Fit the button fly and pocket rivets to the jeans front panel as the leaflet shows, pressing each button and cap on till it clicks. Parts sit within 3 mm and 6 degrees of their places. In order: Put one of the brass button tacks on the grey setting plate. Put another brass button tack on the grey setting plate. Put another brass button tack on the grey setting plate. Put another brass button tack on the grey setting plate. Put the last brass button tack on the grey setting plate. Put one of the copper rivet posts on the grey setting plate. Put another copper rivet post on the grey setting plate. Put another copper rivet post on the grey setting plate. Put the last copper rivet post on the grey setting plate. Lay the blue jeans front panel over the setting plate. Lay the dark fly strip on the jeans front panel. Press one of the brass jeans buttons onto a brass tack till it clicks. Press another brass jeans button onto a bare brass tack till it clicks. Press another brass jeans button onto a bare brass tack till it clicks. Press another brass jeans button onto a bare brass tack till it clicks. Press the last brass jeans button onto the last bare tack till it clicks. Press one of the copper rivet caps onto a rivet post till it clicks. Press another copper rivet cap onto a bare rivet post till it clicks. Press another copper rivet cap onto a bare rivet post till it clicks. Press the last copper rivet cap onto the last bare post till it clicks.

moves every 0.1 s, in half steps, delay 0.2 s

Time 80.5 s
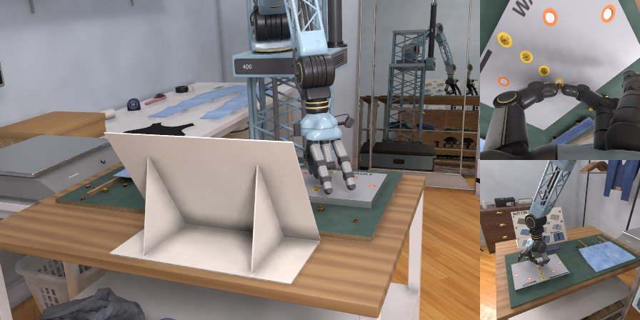C517 R545618585502600494526494404004t500484658i530615664m500512660r470615665e532455656

R496510500
R498508501
R500508500
R500508500
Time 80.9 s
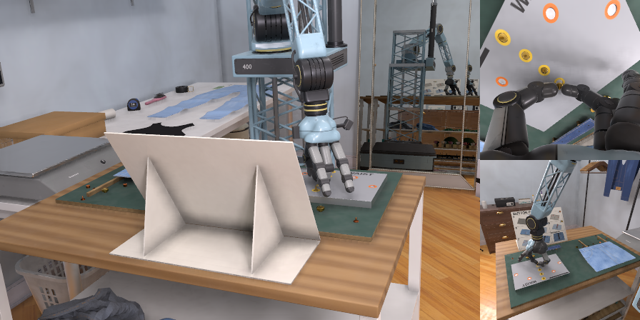C517 R544620585502600494526494404004t500484658i530615664m500512660r470615665e532456655

R500506500
R500506500
R500506500
R500508500
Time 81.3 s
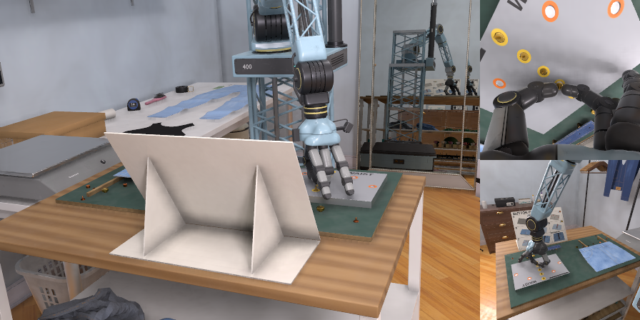C517 R544621585502600494526494404004t500484658i530615664m500512660r470615665e532457655

R500500500
hold
hold
hold
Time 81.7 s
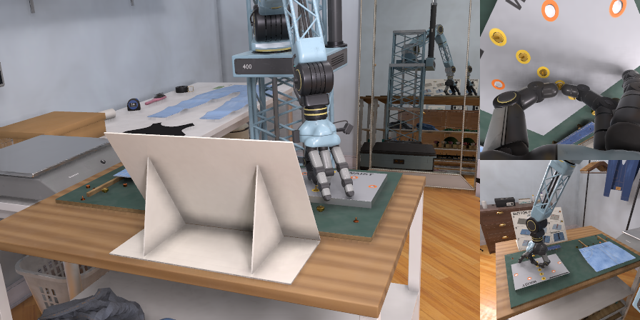C517 R544622584501600494526494404004t500484657i530615664m500512660r470615665e532458655

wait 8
Rm500499499
Rt500499500m500499500
Rm500501500
hold
Rt500498500m500502500
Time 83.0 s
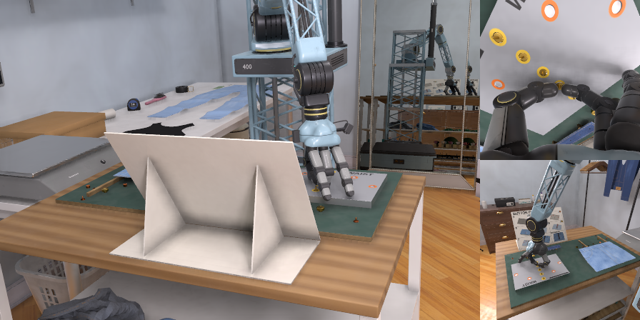C517 R544622585501600494526494404005t500484657i530615664m500512660r470615665e532458655

Rt500498500m500502500
Rt500497500m500503500
Rt500497500m500502500
Rt500497500
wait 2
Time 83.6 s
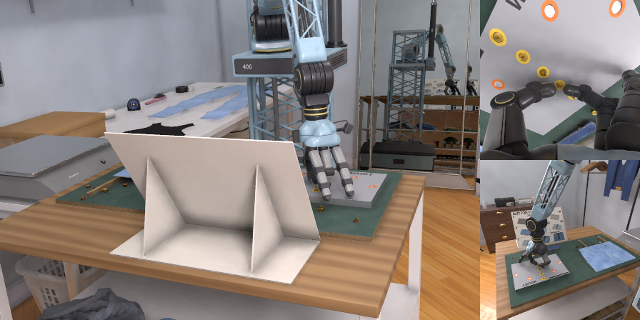C517 R544622585501600494526494404012t500480657i530615664m500516660r470615665e532458655

hold
R500494500
R500490500t500500501
R500482500t500501501i500503498m500501500r500503498
R500478500i500506495r500506495
R501466493i500507494r500507494
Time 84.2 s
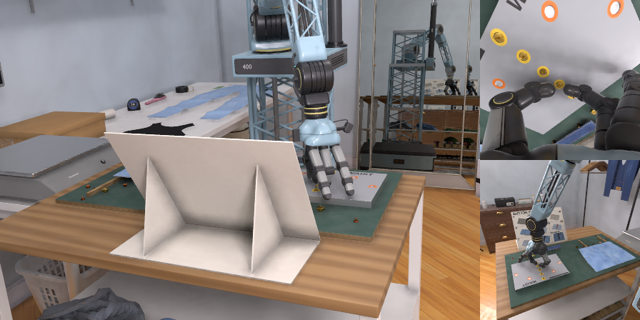C517 R544620585501600494526494404013t500480657i530615664m500516660r470615665e532456655

R505458479t500501500i500506495
R513460448i500504497
R520470422503502501500r500505496
R526484398505502502500i500501499
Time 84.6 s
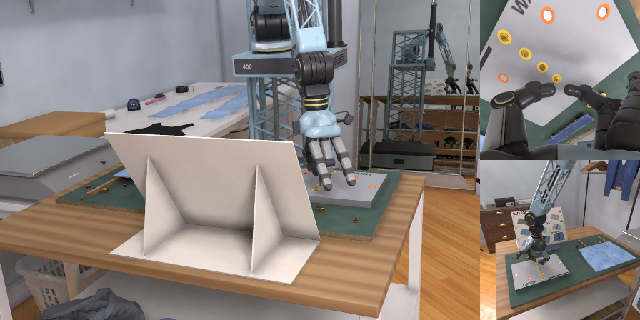C517 R545613582502600494526494404012t500481658i530622658m500517660r470619662e532454657

R528494390504502500500r500505496
R529500388503502501500
R527502391503502501500i500501500
R527506400r500502498
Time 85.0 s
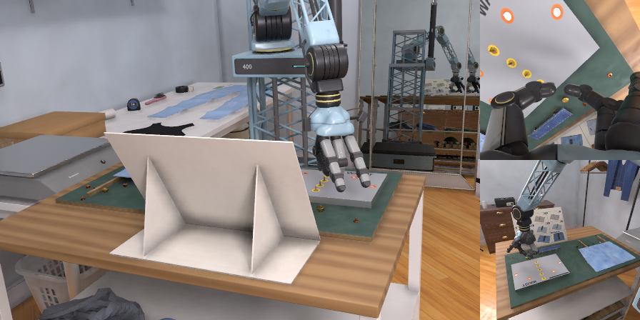C517 R550610561501600497525497403012t500481658i530624657m500517660r470624658e536468649

R521510410500502500500
R518518423500502500500
R516538440500502500500
R511552460
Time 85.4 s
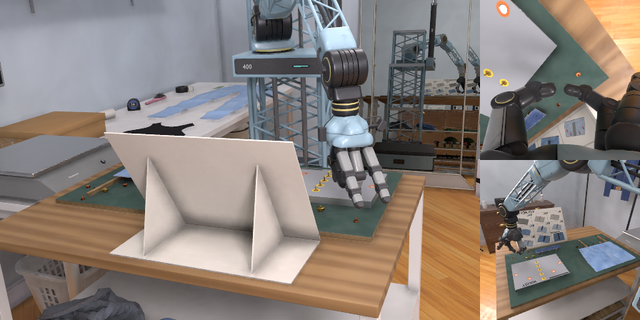C517 R556611541500600500524500403012t500481658i530625657m500517660r470623659e539490641

R505546479
R501530493
hold
R498504501
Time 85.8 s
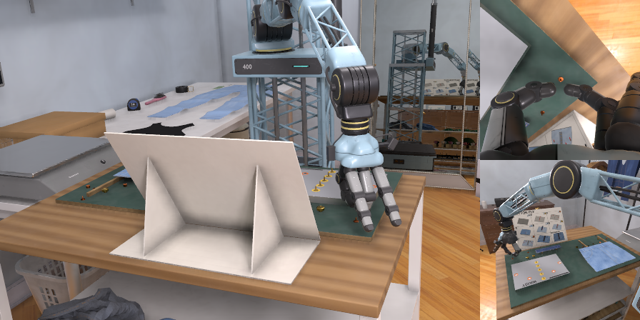C517 R558620533500600501523500403012t500481658i530625657m500517660r470623659e541504638

hold
hold
hold
hold
